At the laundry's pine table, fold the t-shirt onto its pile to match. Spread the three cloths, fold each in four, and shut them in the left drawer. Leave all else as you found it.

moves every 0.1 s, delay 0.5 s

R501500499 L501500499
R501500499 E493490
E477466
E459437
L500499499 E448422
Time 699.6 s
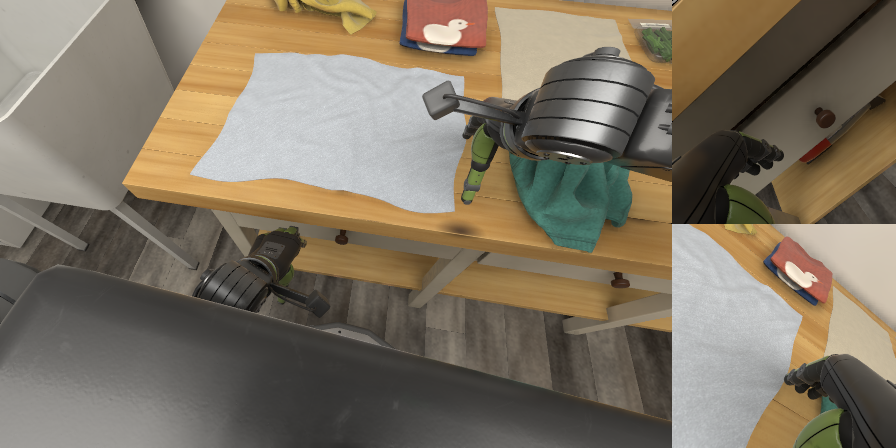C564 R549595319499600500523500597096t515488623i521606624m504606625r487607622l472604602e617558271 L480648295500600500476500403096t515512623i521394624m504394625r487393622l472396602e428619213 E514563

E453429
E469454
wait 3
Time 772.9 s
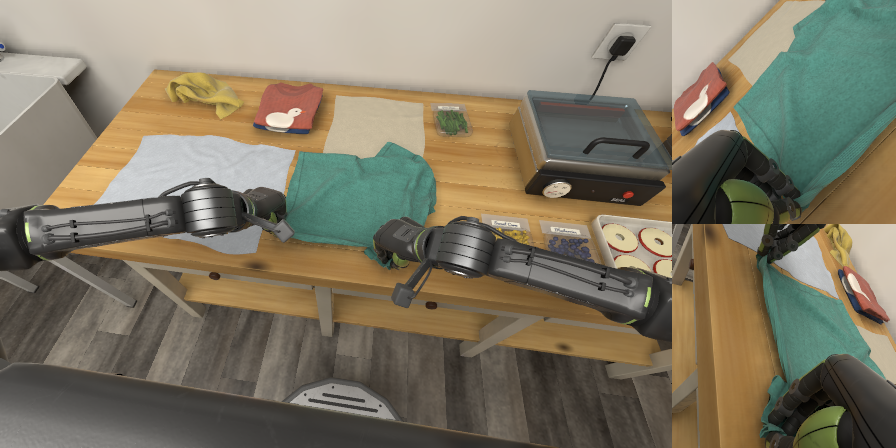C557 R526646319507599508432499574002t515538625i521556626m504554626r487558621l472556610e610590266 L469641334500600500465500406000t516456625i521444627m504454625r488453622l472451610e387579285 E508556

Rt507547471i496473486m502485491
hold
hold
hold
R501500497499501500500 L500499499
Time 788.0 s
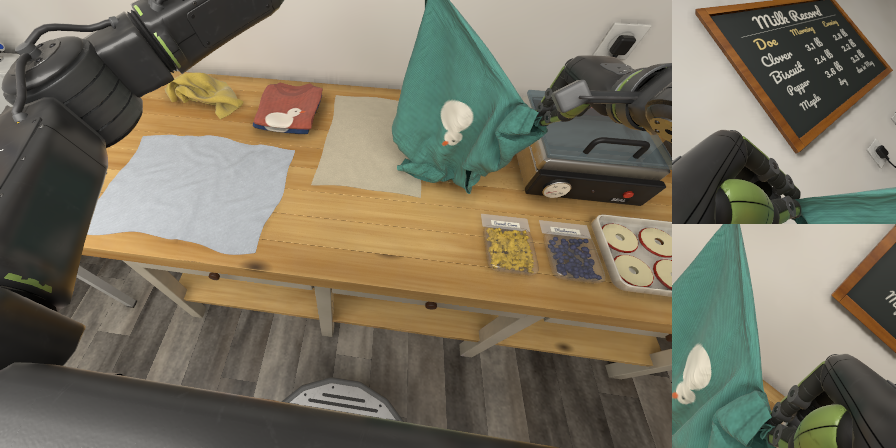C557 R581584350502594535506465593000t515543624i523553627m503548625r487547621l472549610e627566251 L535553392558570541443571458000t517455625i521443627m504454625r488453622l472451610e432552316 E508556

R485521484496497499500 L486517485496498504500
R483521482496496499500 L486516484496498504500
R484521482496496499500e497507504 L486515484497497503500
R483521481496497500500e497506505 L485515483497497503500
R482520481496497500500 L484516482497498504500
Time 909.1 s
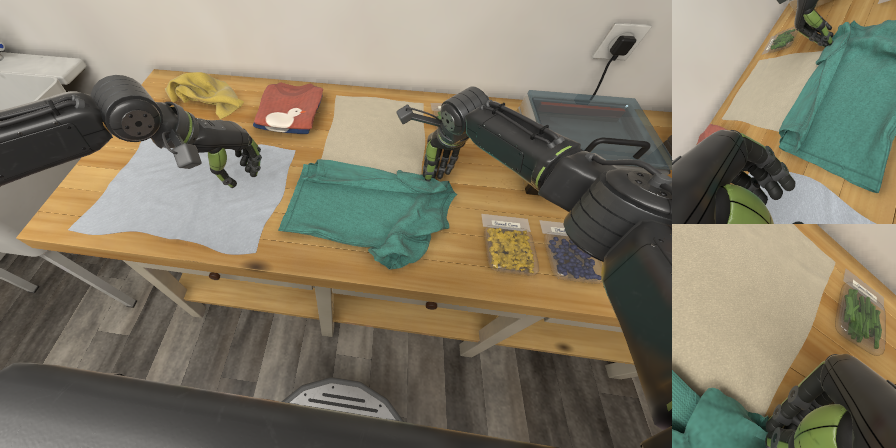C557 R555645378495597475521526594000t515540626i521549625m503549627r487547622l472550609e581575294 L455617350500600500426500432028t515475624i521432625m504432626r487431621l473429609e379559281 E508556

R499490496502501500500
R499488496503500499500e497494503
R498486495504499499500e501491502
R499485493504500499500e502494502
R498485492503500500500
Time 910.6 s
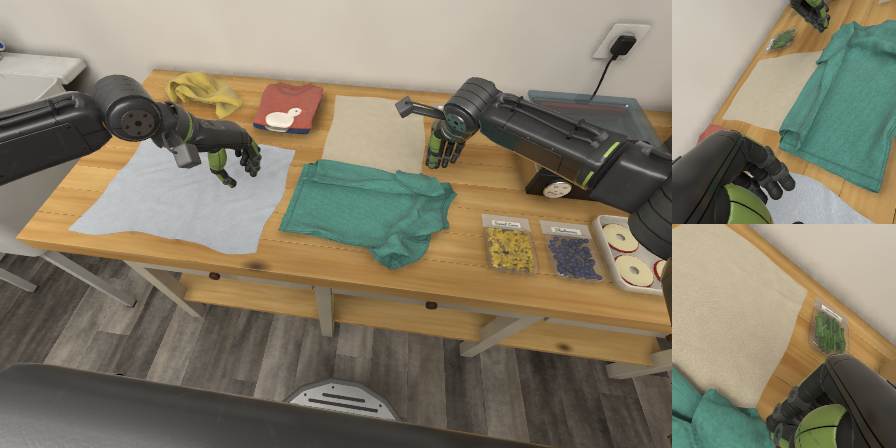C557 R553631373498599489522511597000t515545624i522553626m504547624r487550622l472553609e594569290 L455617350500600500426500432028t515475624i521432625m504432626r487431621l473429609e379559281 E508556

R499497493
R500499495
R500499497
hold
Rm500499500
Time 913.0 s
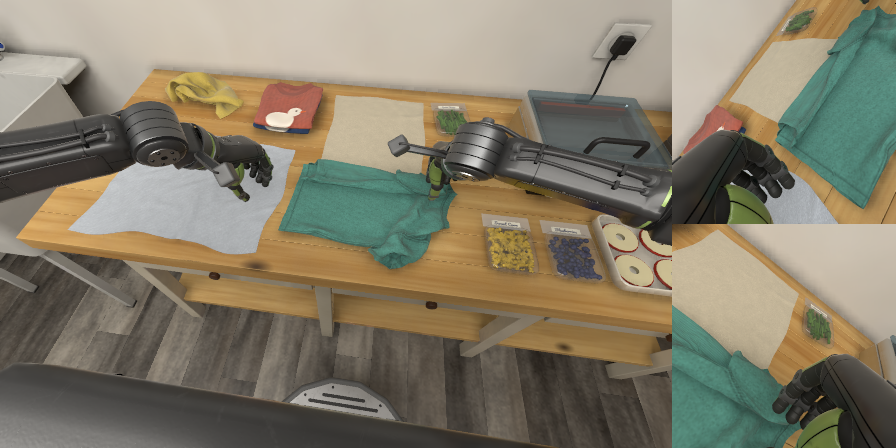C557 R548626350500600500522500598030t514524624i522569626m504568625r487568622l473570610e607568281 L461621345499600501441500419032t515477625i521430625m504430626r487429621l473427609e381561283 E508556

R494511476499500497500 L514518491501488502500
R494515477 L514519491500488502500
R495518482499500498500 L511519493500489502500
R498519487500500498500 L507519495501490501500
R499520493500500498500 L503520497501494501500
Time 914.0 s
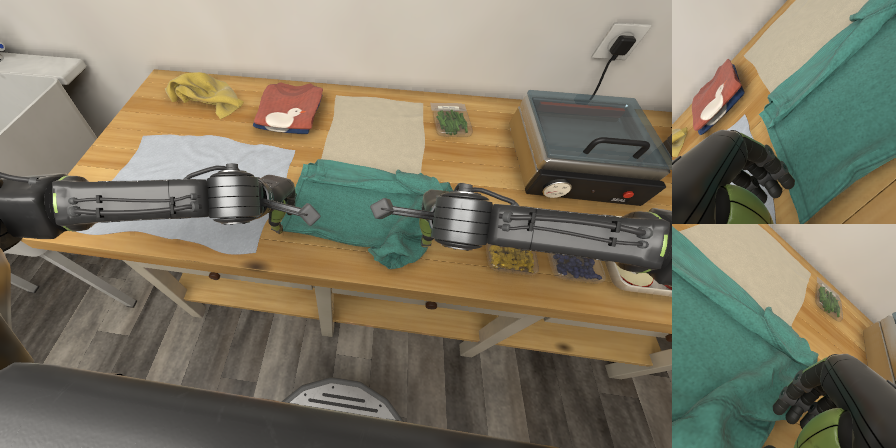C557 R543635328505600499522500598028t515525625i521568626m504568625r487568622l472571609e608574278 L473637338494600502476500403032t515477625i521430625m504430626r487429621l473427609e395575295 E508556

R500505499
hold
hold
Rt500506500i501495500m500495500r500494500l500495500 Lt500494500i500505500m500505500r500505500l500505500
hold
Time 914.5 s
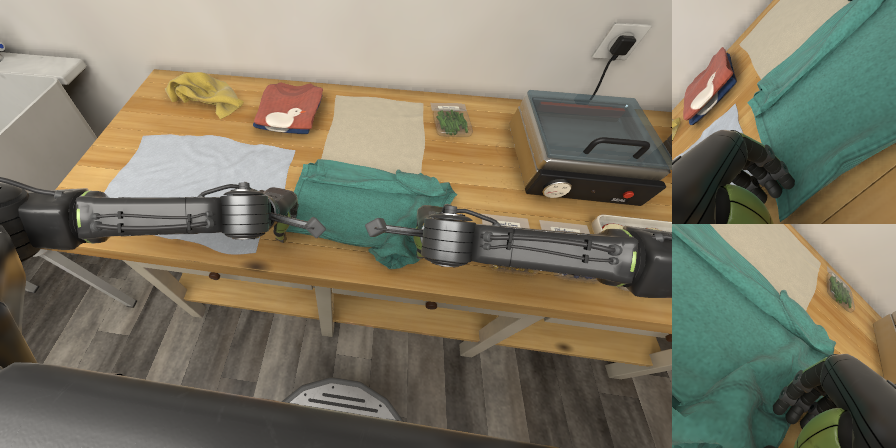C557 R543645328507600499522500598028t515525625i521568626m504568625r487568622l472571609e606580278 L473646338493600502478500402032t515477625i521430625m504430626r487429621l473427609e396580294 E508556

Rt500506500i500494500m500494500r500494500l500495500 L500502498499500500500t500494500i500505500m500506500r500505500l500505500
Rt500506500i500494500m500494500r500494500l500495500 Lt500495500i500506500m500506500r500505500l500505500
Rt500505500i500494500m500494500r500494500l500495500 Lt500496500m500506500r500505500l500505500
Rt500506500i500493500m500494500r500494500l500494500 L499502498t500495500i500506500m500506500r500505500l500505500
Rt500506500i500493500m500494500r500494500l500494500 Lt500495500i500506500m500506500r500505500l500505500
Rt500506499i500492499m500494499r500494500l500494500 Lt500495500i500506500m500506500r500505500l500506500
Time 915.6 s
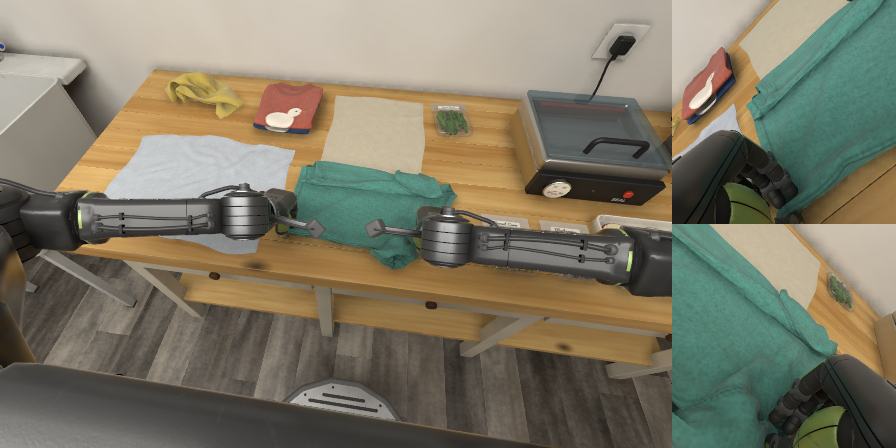C557 R543646329507600499522499598004t515537625i521557626m503556626r487555622l472558609e605579278 L473646339494600502478500402009t515466625i521440626m504442626r487441622l472439609e396580294 E508556

Rt505534482i498480491m501491494 Lt502481493i499511496m501506497
Rt507542473i497474487m502488493 Lt504464482i498520491m501510494
Rt507536477 Lt506454471i497527486m501514492
Lt506454472
Rt508532479
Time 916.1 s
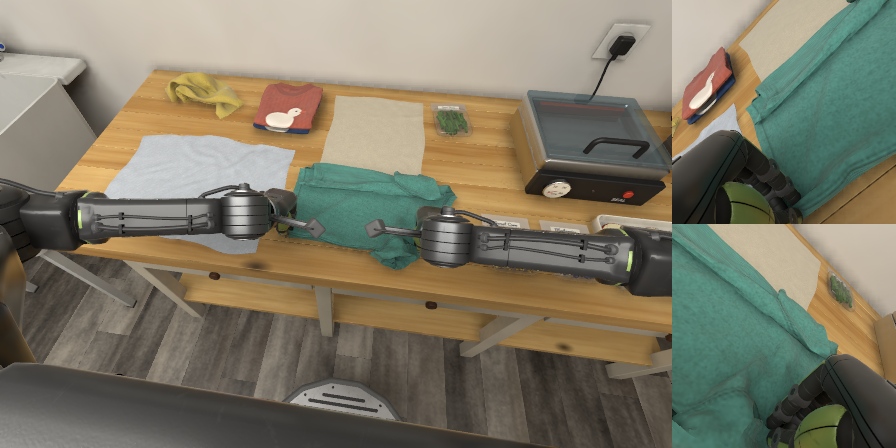C557 R543646328507600499522499598000t515540625i521553626m504550626r487547621l472549610e605579278 L473646339494600502478500402000t515462625i521447626m504450626r487449622l472449610e396580294 E508556

hold
L500502498
Rt508529480m503489494
hold
hold
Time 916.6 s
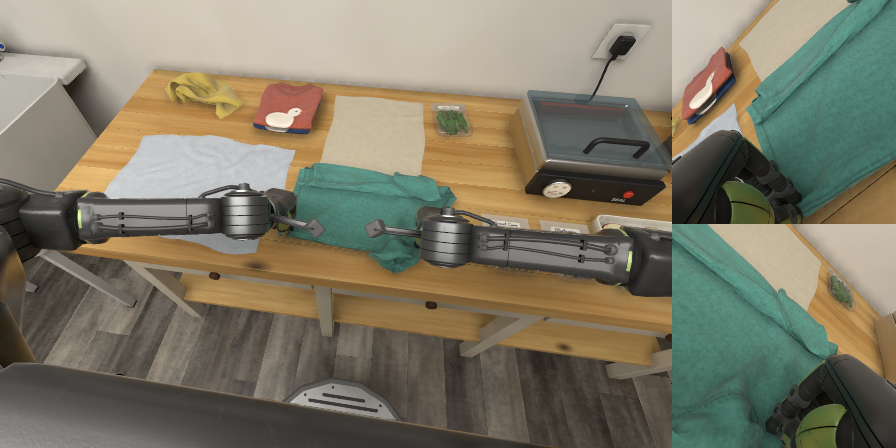C557 R543646328507600499522499598000t513553621i522549625m502548624r487547621l472549609e605579278 L473646339494600502478500402000t515461625i522447626m505450626r487453622l472451610e396580294 E508556

R500501496 L500501498
R501499494500499501500 L500500498
R502497490500498501500 L500499498
R503494488500498501500 L499497497500500499500
R504492486500497502500 L499495497
R504492486501497503500 L499494497500500499500e501495503
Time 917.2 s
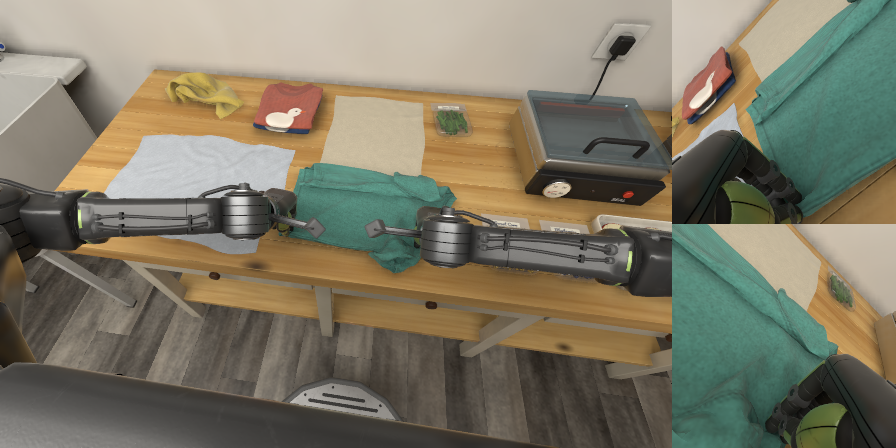C557 R543646328507600499522499598000t514556620i522549625m504548625r487547621l472549609e605579278 L473646338493600501478500402000t516460625i522447626m505450626r487453622l472451610e396580294 E508556

R503493485501497503500 L500495497500500499500
R503495484500497502500 L500496497500500499500
R503497484500497502500 L499498496500500499500
R503499484500497502500 L499498495500500499500
R503500484500497501500t502499501i498495498m501499499r500504500l500504500 L500499493499500499500
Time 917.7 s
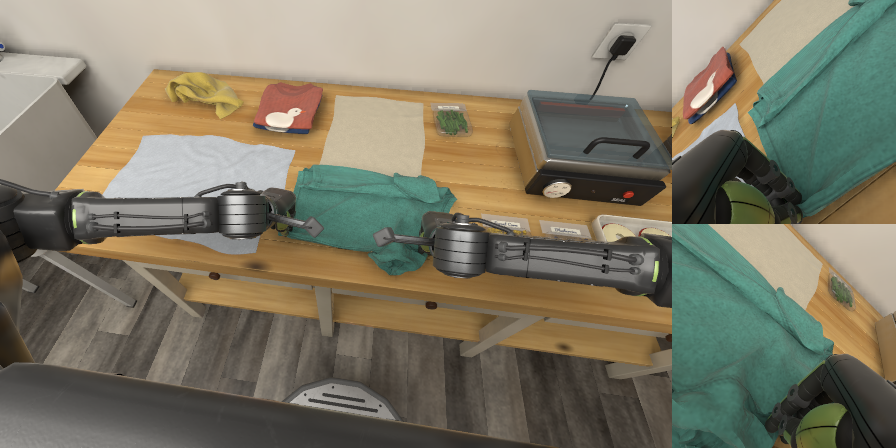C557 R545643323504600499518500598000t514556620i522549625m504548625r487547621l472549609e609578275 L473644338495600501478500402000t516460625i522447626m505450626r487453622l472451610e396579294 E508556

R502500484500498500500t501496500i500497499m500500499 L500500492499500499500
R502500484500498500500t500495501i500497500m500500499e504497496 L500500490500500499500
R502501484500498500500t500496500m500499500e505496496 L500500487500500499500
R501500483500498500500t499493502i500499500m500501501 L501500484500500499500
R501500483500498500500t498492501i501500500 L501500483
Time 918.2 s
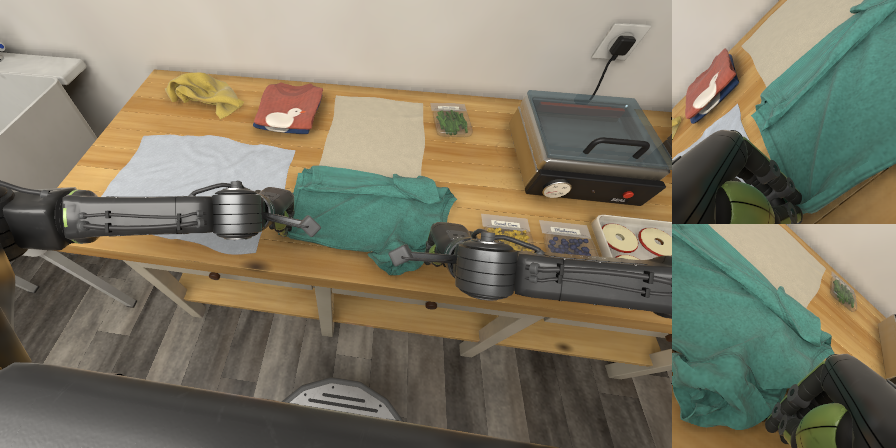C557 R546641315500600500512500599000t514555620i522550625m504549625r487548621l472550609e616577267 L473643336497600501478500402000t516460625i522447626m505450626r487453622l472451610e394578293 E508556

R502501483500498500500i501501500 L502501482500500499500
R501501483500497500500t498494500 L502501481
R501501484 L501501481
R500500487500498499500t497495501i501503501 L501500483
R500500490 L501501487499500499500
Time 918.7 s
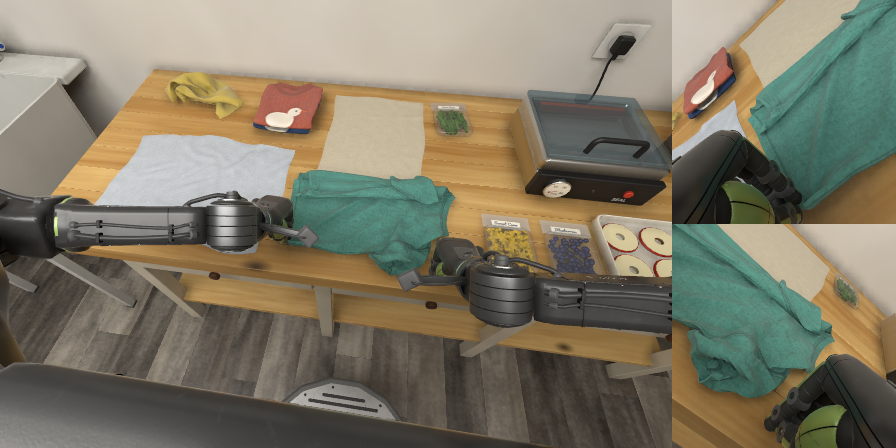C557 R547641307500600500509500600000t514552620i523550626m503548625r487551621l472553609e618576264 L473642330499600500478500402000t516460625i522447626m505450626r487453622l472451610e393579292 E508556

R500501493t497495501i502504501m499503501 L501501492
Rt496495500 L500500495500500500500e502497504
hold
L500500499
Ri502505502
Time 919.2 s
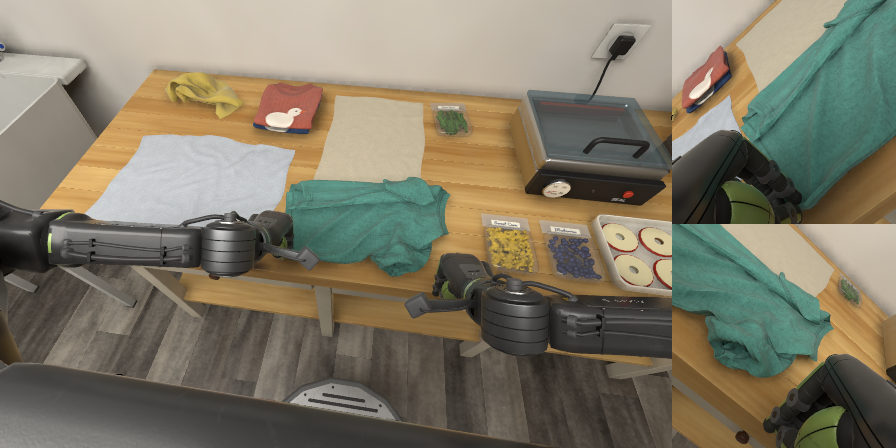C557 R547641300500600500505500600000t514549619i524548625m503547625r487551621l472553609e620577260 L474642322500600500478500402000t516460625i522447626m505450626r487453622l472451610e392581290 E508556

hold
R500500498
hold
L500501499
hold
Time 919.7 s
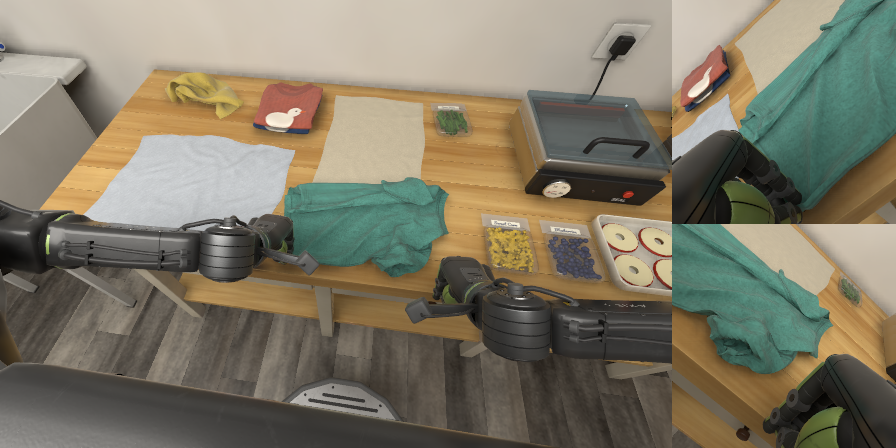C557 R548641299500600500505500600000t514548618i524547625m503547624r487551621l472553609e621577260 L474643320500600500479500402000t516460625i522447626m505450626r487453622l472451610e392580290 E508556

Rt495496502m500502501
Ri499499500
Ri498498499
R499499499t495495501i498499500m500503501r500501501l500502500
R499497501t495487502i500506501m500509501r500508501l500507500
R498494503t495479503i501514503m499514502r501512500l500511500
R497491505t495478502i500517502m500516502r500515500l500512500
R496489506500501500500t500487501i500514501m501511500r500510500l500509500
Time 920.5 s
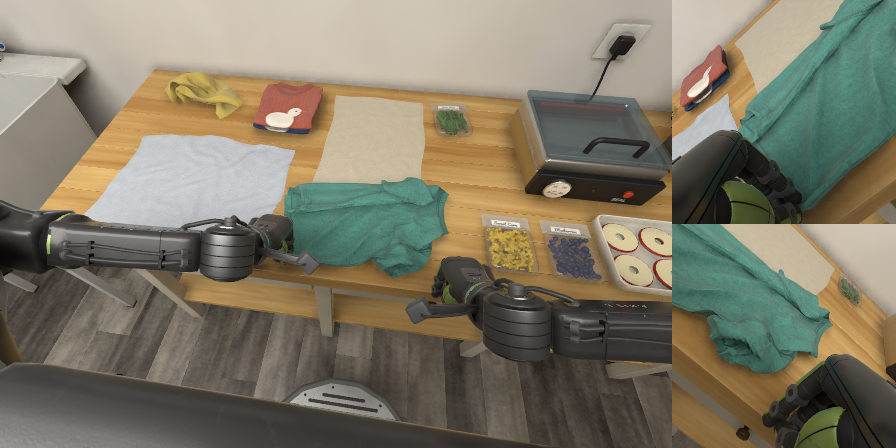C557 R548641299500600500505500600000t514548618i526553626m503548624r487551621l472553609e621577259 L474643321500600500479500402000t516460625i522447626m505450626r487453622l472451610e392580290 E508556

R495488508t502495501i499507499l501506500
R495489509500501500500t503499502i499505498
R495491510500502500500t502501502e494492514
R495494511t502501502i499502499
R495497512t502501501i499500499
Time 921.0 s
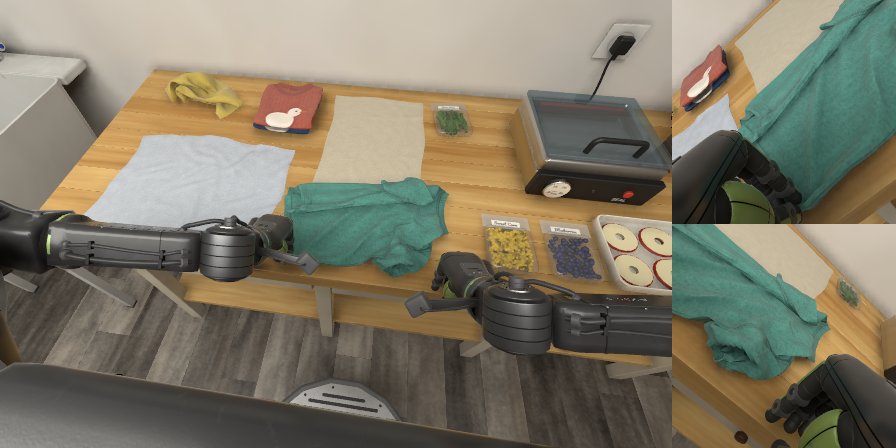C557 R547638301500600500505500600017t509529621i524561628m503561626r488563622l472564610e620576261 L474643321500600500479500402000t516460625i522447626m505450626r487453622l472451610e392580290 E508556

R494499513
R493500515
R493501517i499500500
R494502518t501501501
R495502516
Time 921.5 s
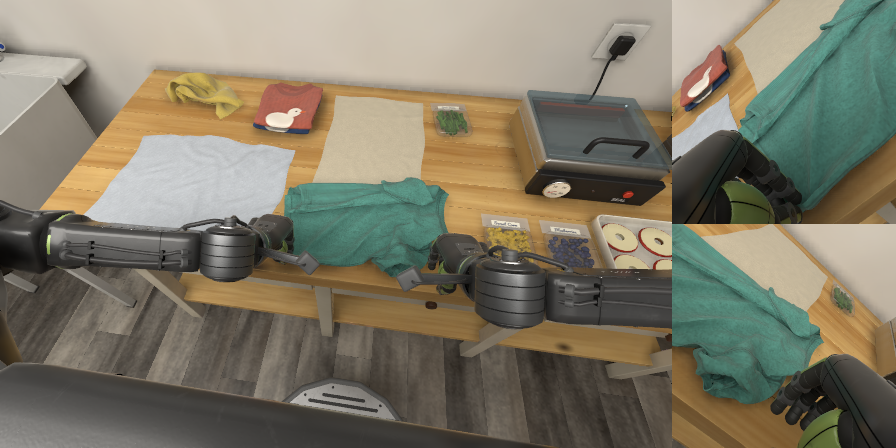C557 R544633307500600500508500600028t512525623i523568627m504567626r487568622l473569610e617573267 L474643321500600500479500402000t516460625i522447626m505450626r487453622l472451610e392580290 E508556

R495502513t501501501
R496503509
R498503504
R500506500
R500510499
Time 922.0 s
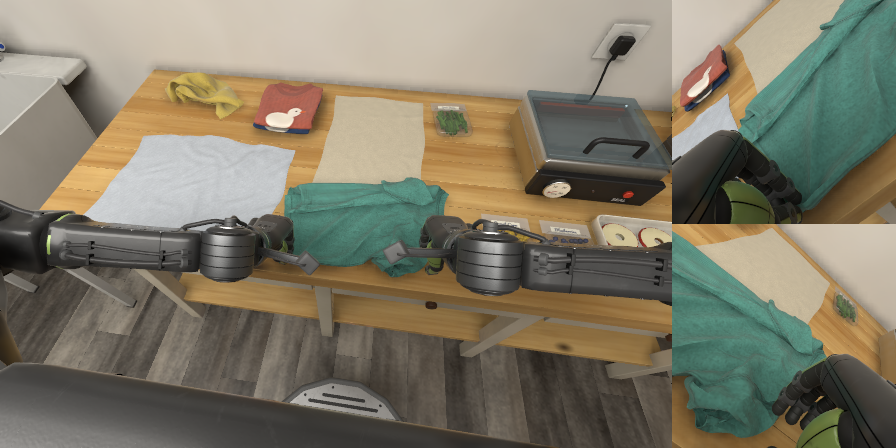C557 R541633315500600500508500600027t514525624i521567626m504567626r487568622l473569610e614574272 L474643320500600500479500402000t516460625i522447626m505450626r487453622l472451610e392580290 E508556

R500514499e497504502
R500517499
R500518499
R500518498
R500514499
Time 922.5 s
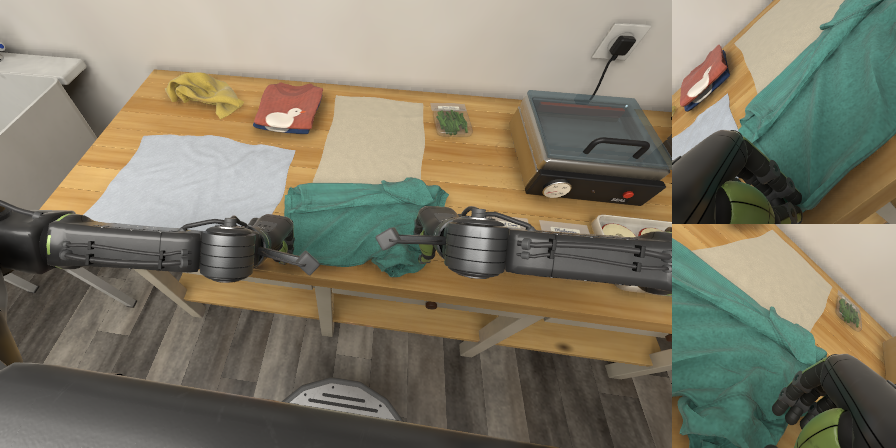C557 R540635320500600500508500600026t514526625i521567626m504567626r487568622l473569610e612575274 L474643320500600500479500402000t516460625i522447626m505450626r487453622l472451610e392580290 E508556

R500510499
R500506499
hold
Rt501500500
hold
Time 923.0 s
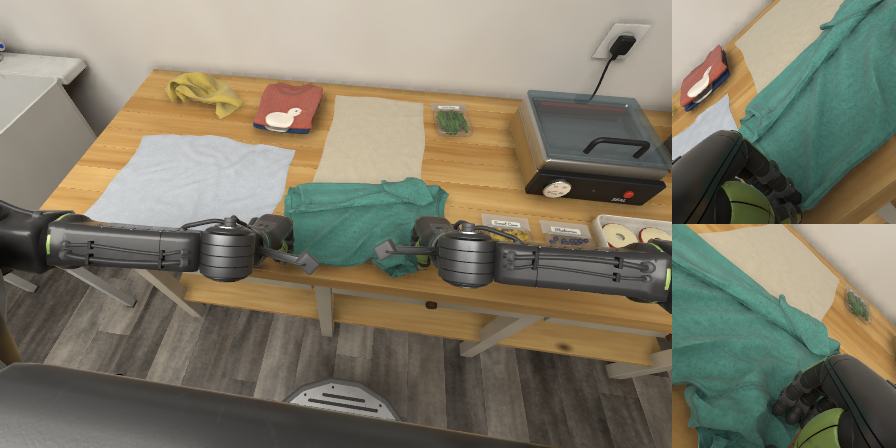C557 R540644320500600500508500600026t514526625i521567626m504567626r487568622l473569610e610579273 L474643320500600500479500402000t516460625i522447626m505450626r487453622l472451610e392580290 E508556

Ri500500499
Rt500506500i500494500m500495500r500494500l500495500
hold
Rm500495500r500494500l500495500
Rt500505500i500493500m500494500r500494500l500494500
Rt500505500i500493500r500494500l500494500
Rt500505500i500493500m500494500r500494500l500494500
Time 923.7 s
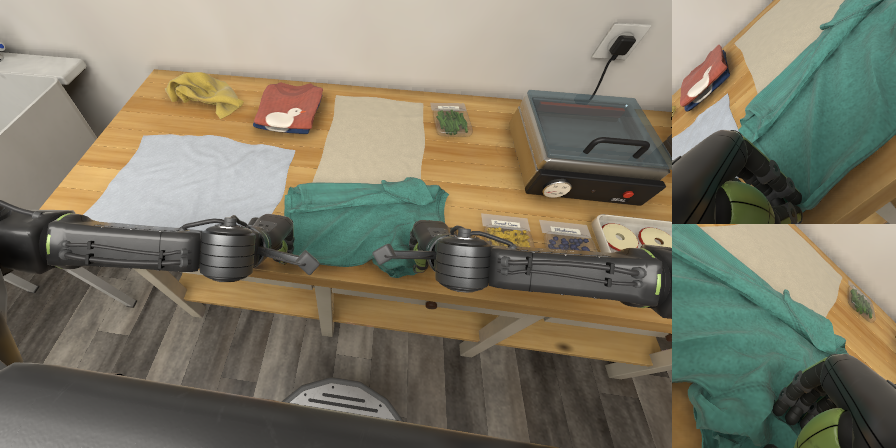C557 R540646321500600500508500600025t515526625i521567625m504567625r487568622l473569610e610580273 L474643321500600500479500402000t516460625i522447626m505450626r487453622l472451610e392580290 E508556

Rt500506500i500492499m500494500r500494500l500494500
Rt500506500i500492499m500494500r500494500l500494500
Rt500506499i500493498m500494499r500494499l500494500
Rt500508499i500494498m500493499r500494499l500494499
Rt500505499i499498499m500497499
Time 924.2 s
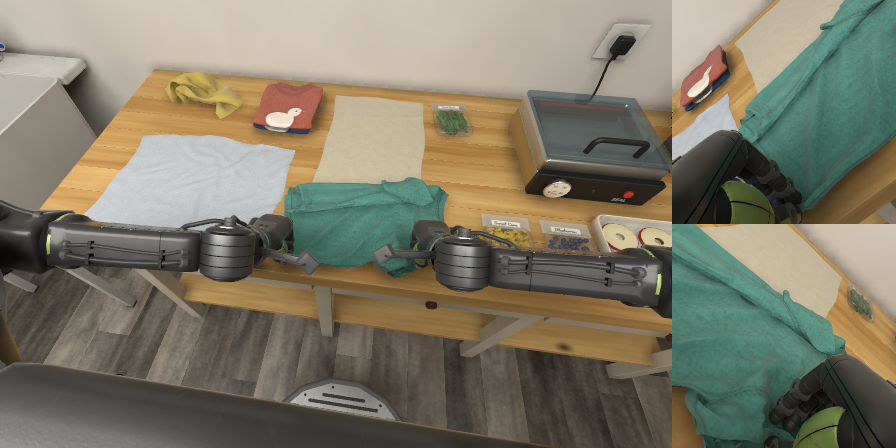C557 R540646321500600501508499600008t515535625i521557626m504558626r487557622l473559610e610580273 L474643320500600500479500402000t516460625i522447626m505450626r487453622l472451610e392580290 E508556

Rt502521492i498489496m501495497
Rt504536482i497480491m501491494
Rt506546472i497473486m501487493
hold
Rt506544473
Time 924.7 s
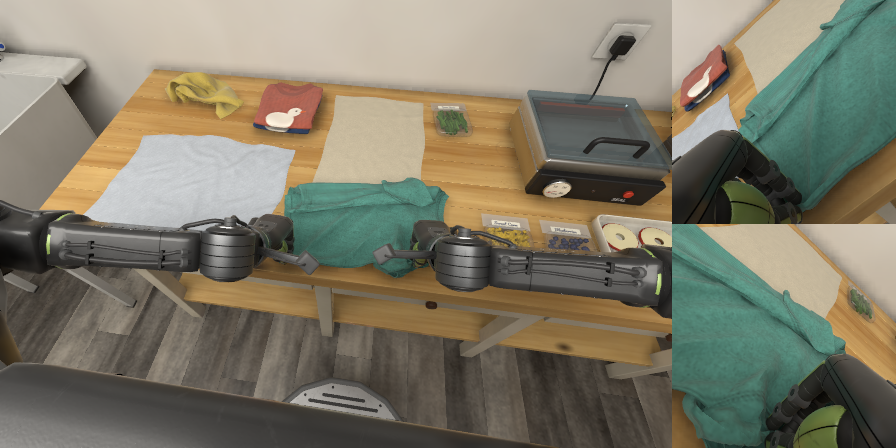C557 R540646321500600500508500600000t515538626i522551626m503551626r487548621l472550609e610580273 L474643320500600500479500402000t516460625i522447626m505450626r487453622l472451610e392580290 E508556

Rt505543473m497487493
hold
hold
Rt506541474
Ri496473486
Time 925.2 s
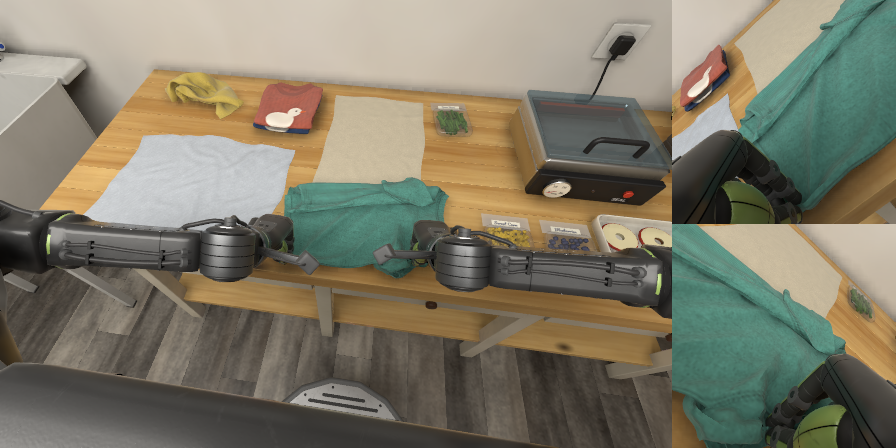C557 R540646321500600500508500600000t517541625i522552626m509551626r487547621l472549609e610580273 L474643321500600500479500402000t516460625i522447626m505450626r487453622l472451610e392580290 E508556

R500501497
R501500496
R501499494
R502497492t507540475
R503496490
R503495489
R503494489
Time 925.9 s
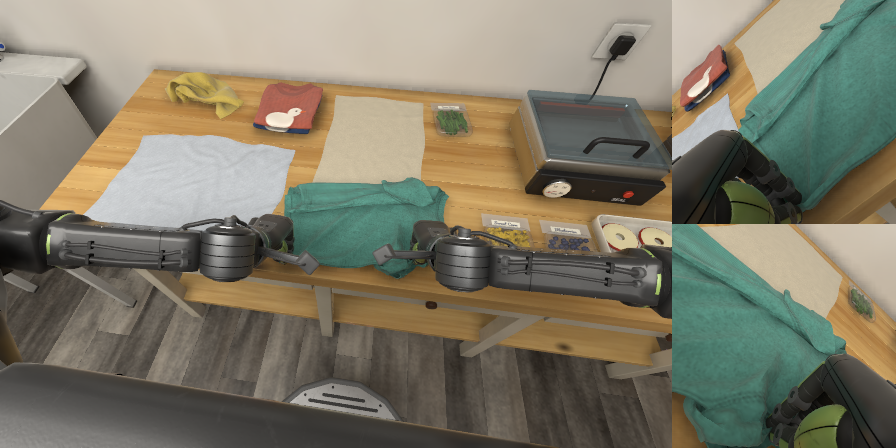C557 R540646320500600500508500600000t515545624i522552626m502549625r487546621l472549609e610580273 L474643321500600500479500402000t516460625i522447626m505450626r487453622l472451610e392580290 E508556

R502494489
R503495490e503495499
R503496490e502494500
R502496492
R501497494
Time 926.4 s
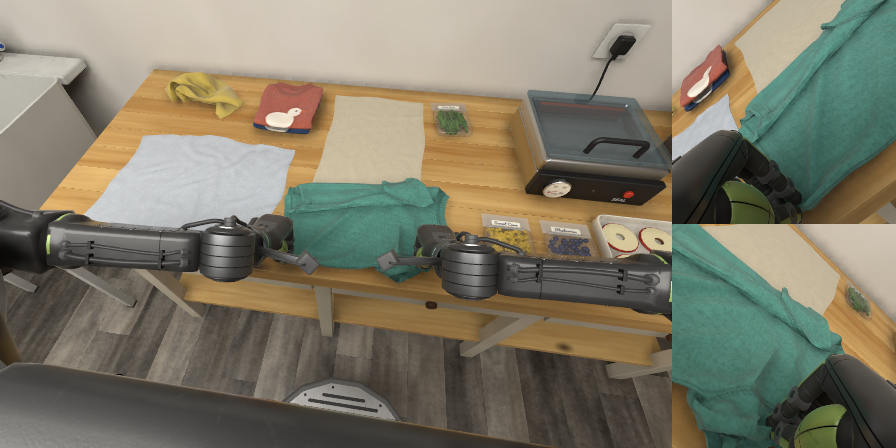C557 R541644317500600500508500600000t515546623i522552626m502549625r487546621l472549609e612579271 L474643320500600500479500402000t516460625i522447626m505450626r487453622l472451610e392580290 E508556

hold
hold
hold
hold
hold
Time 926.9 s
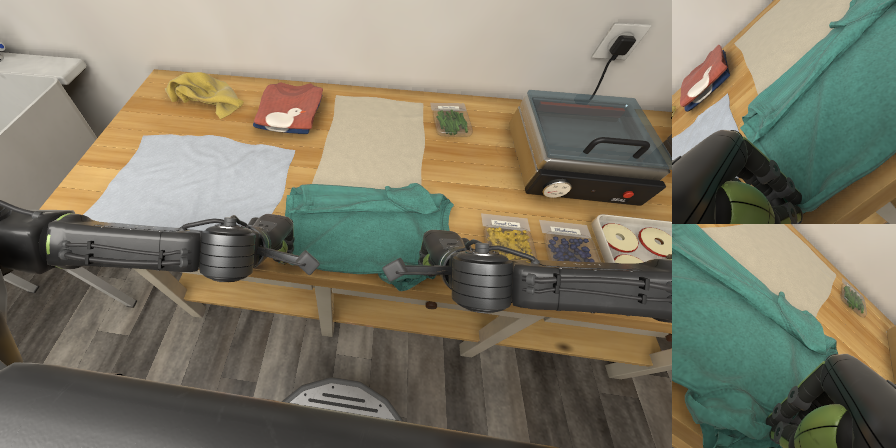C557 R542641312500600500508500600000t515546623i522552626m502549625r487546621l472549609e614577269 L474643320500600500479500402000t516460625i522447626m505450626r487453622l472451610e392580290 E508556

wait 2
R499501495 L498500498
R499501492 L497501497
R499501487 L496501497
R500501485 L496501496
R500501484 L496501497
R500501485500501500500 L495501497
R499501488 L495501498
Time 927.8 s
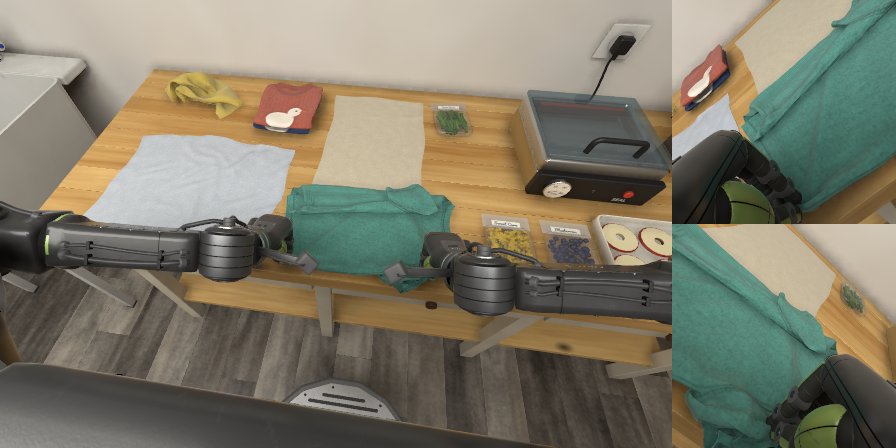C557 R542641311500600500508500600000t515546623i522552626m502549625r487546621l472549609e614578269 L474643320500600500479500402000t516460625i522447626m505450626r487453622l472451610e392580289 E508556

R499501493 L496500499
R500497498499500500500 L498498500499500500500
R501492502498501500500 L499494502498500500500
R501487505498502500500 L499492504498500501500
R501485507498502500500 L500491506498500501500
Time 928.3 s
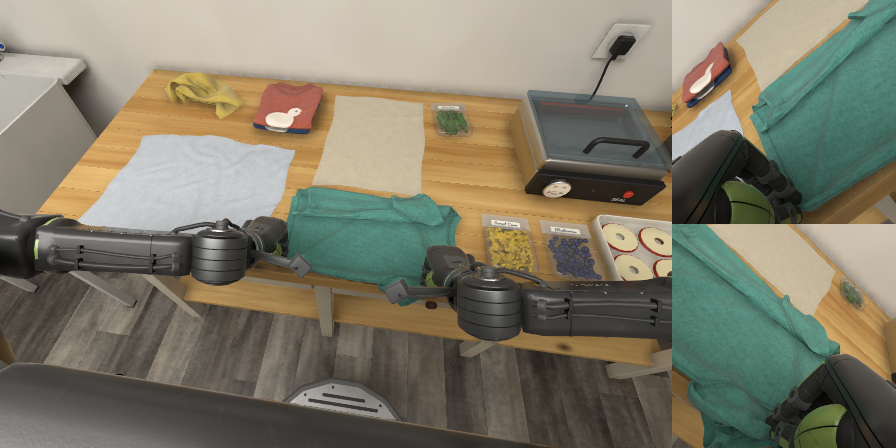C557 R542641304500600500508500600000t515546623i522552626m502549625r487546621l472549609e615579267 L471643319500600500479500402000t516460625i522447626m505450626r487453622l472451610e390580288 E508556

R502487508497501500500m503488494 L501491506498500501500
R503490509497501500500e501487506 L501492506497500501500
R503493510497502501500t506539475m502487493e499489506 L501494507497500500500
R502495511497502501500e498491506 L501495508497500500500
R502496513497502501500 L502496508497500501500
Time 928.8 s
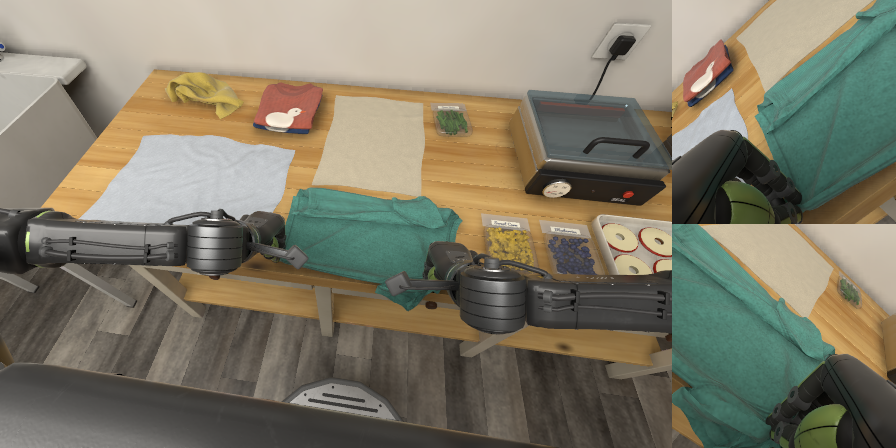C557 R543637305500600498510502599000t515546623i522552626m502549625r487546621l472549609e615578267 L470641321499600497479497402000t516460625i522447626m505450626r487453622l472451610e389578288 E508556

R503497514496501500500 L502496509498501501500
R504498513496501500500 L502497508498500500500
R503499512497501500500 L502498508497500500500
R503501511497502501500 L502500507497500501500
R503502511497502501500 L501502507498500501500
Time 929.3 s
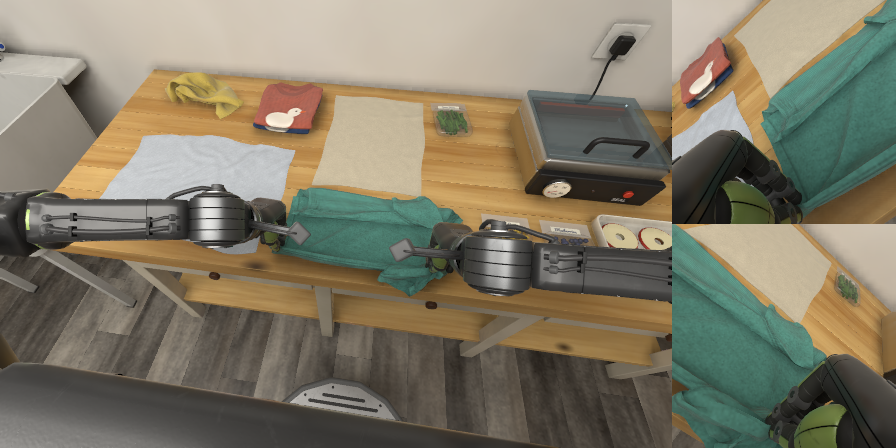C557 R544633311499600492513508599000t516546623i522552626m504551626r487546621l472549609e616573270 L471637325499600492479491403000t516460625i522447626m505450626r487453622l472451610e390575290 E508556

R503505511497501500500 L501504506498500500500
R502507510497501500500 L501506506497500500500
R502510509497501501500 L501508506497500501500
R502511508497501501500 L502508506498500501500
R502511507497501500500 L501509504498500501500
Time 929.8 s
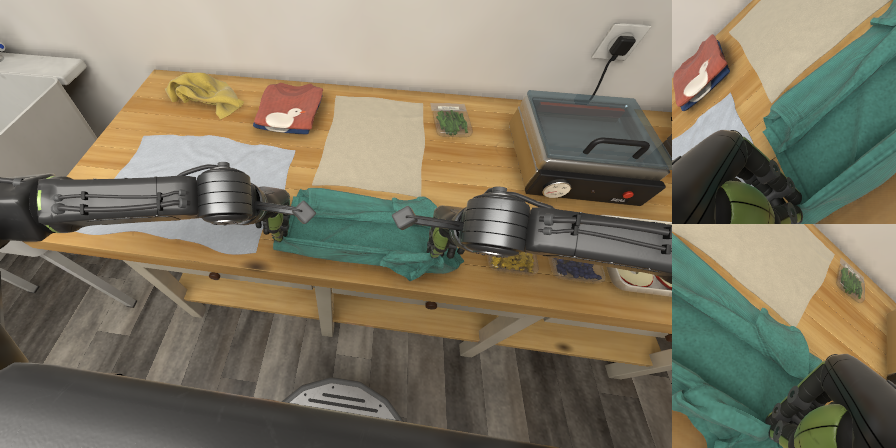C557 R546633318497599485516515598000t516546623i522553626m504551626r487546621l472549609e615571272 L472636330497599487479486403000t516460625i522447626m505450626r487453622l472451610e392574293 E508556

R502510506497501500500 L500509503498500500500
R501508504 L500507502498500500500
R500505502 L501504500
R500503500500500500500 L501502499
hold
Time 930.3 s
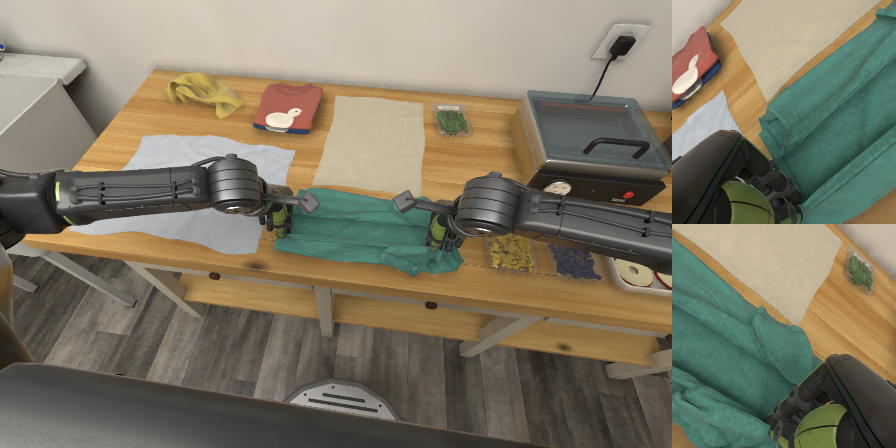C557 R547637323496598479517521596000t516547623i522553626m504551626r487546621l472549609e613572273 L473640334496598482479481404000t516460625i522447626m505450626r487453622l472451610e394574295 E508556

hold
hold
L500500500
R501500499 L500500502
R501501501501500499500 L501501504
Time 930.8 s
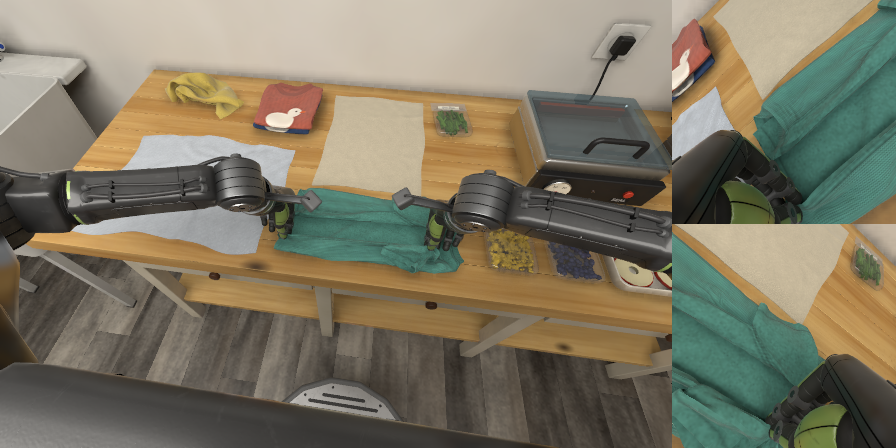C557 R547640325496597477518524596000t516547623i522553626m504551626r487546621l472549609e612573274 L473642335496598480479479405000t516460625i522447626m505450626r487453622l472451610e396576296 E508556

R501501502 L502501505
R500502501502500500500 L502501505e509498508
R500501501502500500500 L502501505
R501501500 L502501504
L501501502
L500500500
hold
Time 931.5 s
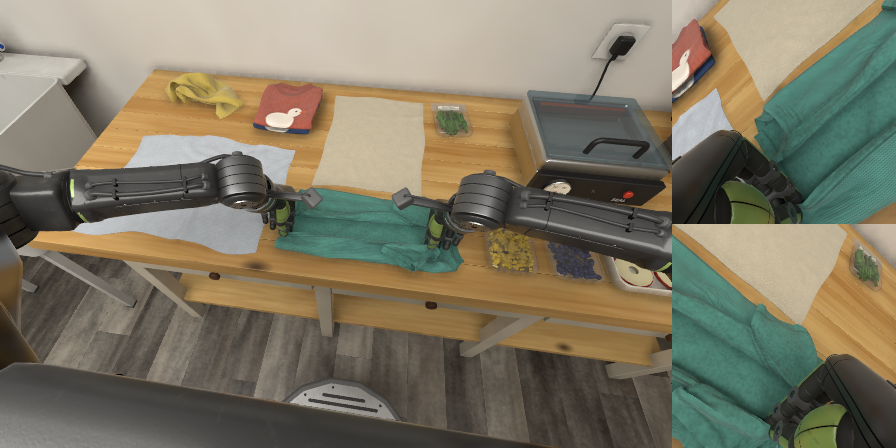C557 R547641326496597478518523596000t516547623i522553626m504551626r487546621l472549609e612573274 L473643337496598479479479404000t516460625i522447626m505450626r487453622l472451610e397576296 E508556

hold
R500500499
R500500499501500500500i496473486m501487492r500501500 L500500499t506456473
R499500500503500499500t503526485i497484493m500494495r500506501l499505501 L500500499502500500500t504468483i498518492m500506495r500495501l499495500
R500499500504500499500t500499498i499502499m500509499r500511501l499513501e497499504 L500499500504500499500t501493495i499496499m499492499r500489500l499488501
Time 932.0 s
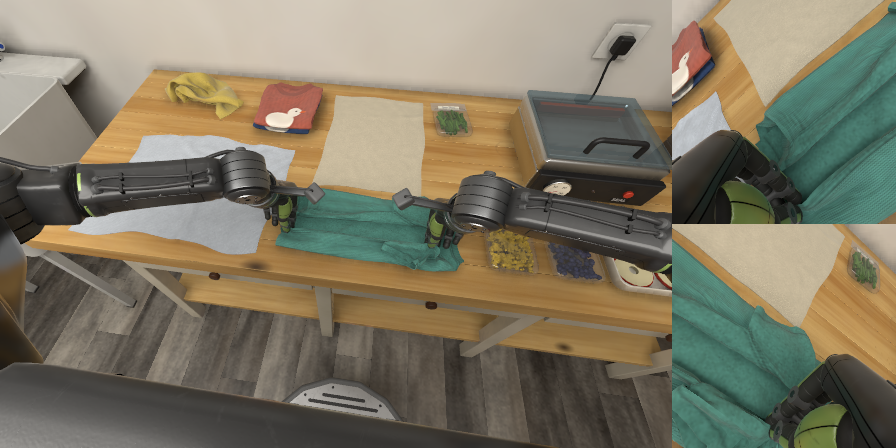C557 R548641327496598479518521596000t516547623i522553626m504551626r487546621l472549609e612574274 L474643339496598480479479405000t516460625i522447626m505450626r487453622l472451610e398575298 E508556

R500499499504500499500t500478502i500514499m501516500r500520501l500519501 L500499500505500499500t500513500i501490499m499485500r499481500l500482500
R501498500505500499500t501475502i500515499m501515500 L500498500504500499500t499517500i503486499m500485500r501486500
R500498500505500499500t501478502i500514499m501512500r500511499l501508499 L501498500504500499500t499518501i502488499m500488500r501490500l501494499
R500499500505500499500t500492500i500505500m500505500l501505499 L501498500505500499500t500507500i501494500m500495500l501495499
R500498500504500499500t500499500 L500497500505500499500i500499500
R500495499504500499500t500502500 L500496499505500499500r500499500
R500494499505500499500i500499500 L500495499505500499500
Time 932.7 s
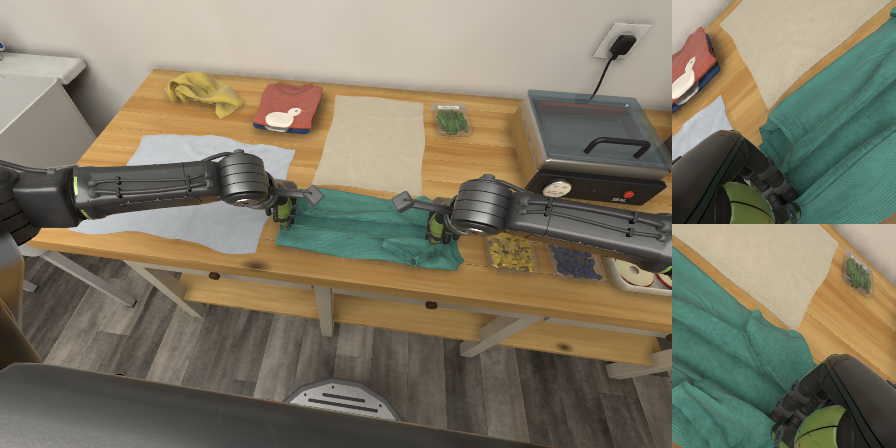C557 R548640328497599484518516597002t515542623i521558626m503559625r487559622l471561610e612573274 L474643340497599484479484404002t516459623i520442626m504442625r487442622l471439610e397575297 E508556

R500494499505500499500 L500494499505500499500
R500495499505500499500 L500494499504500499500
R500495499504500499500 L500495499504500499500
R500497499 L500497499
hold
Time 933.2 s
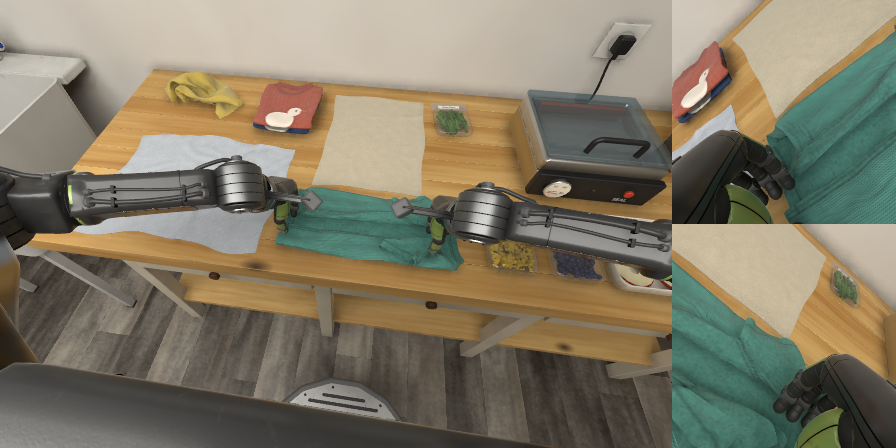C557 R548639329499600492518508598032t515523625i521570626m504570625r487570621l473571609e612573273 L474641341499600492478492403029t515475624i521431625m504432625r488432622l473429609e396576295 E508556

R500500498501500500500
R500500498
hold
L499499498
R500496499500498500500 L498496498500501500500
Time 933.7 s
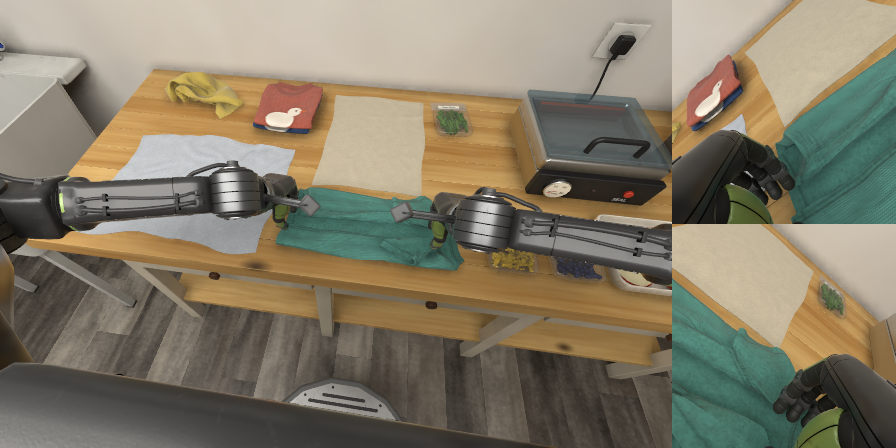C557 R548636329501600500518500598030t515524625i521569626m504570625r487570621l473572609e613573273 L474638341501600500478500402029t515475624i521431625m504432625r488431622l473429609e394576294 E508556

R502491499500496500500 L497491498500503500500
R505484499500493500500 L496485498501504500500
R506479499500490500500 L494481498501506501500
R509478500500487500500e513480490 L492480496500509500500
R512481500500485501500 L490481496500511500500
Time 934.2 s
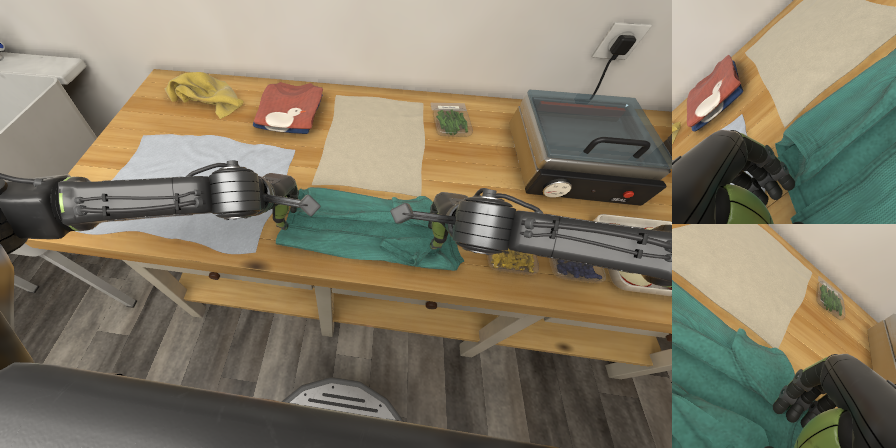C557 R548636329501600500518499598030t515524625i521569626m504570625r487570621l473572609e613574272 L474638341501600500478500402029t515475624i521431625m504432625r488431622l473429609e394576294 E508556

R515483501499483500500 L489482495500511500500
R517484502499482500500 L489484494500512500500
R520485505500481500500 L488485494500512500500
R522486505500481500500 L488486492500512500500
R525487507500481500500 L487487491500512500500
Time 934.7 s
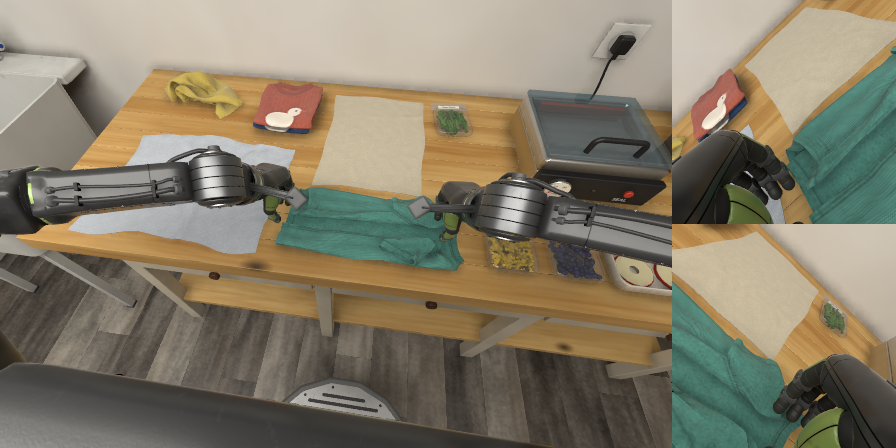C557 R551628330501600500503500600030t515524625i521569626m504570625r487570621l473572609e618567268 L472630341500600500469500405029t515475624i521431625m504432625r488431622l473429609e390571292 E508556

R527489508500481500500 L486489491500512500500
R529491509500482500500 L486491490500512500500
R529493509500482500500 L486493489500512500500
R528495509500483500500 L487495490500511500500
R525497507500486500500 L488497491500509500500
